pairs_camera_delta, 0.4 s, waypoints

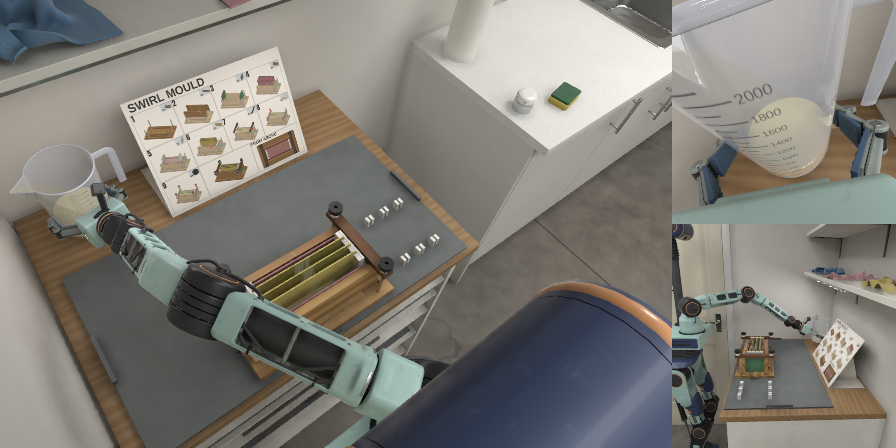R -604 -43 1161, -71 -26 65, 66 -58 48, 127. Base. Camera 1052, 8 -57 -82

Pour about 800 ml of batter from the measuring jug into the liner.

position x=+30 y=-17 z=-80 rotation rx=+0.0 ry=+0.0 rz=-0.1 grip=-8 | base forward=+0 left=+0 turn_left=+0.0
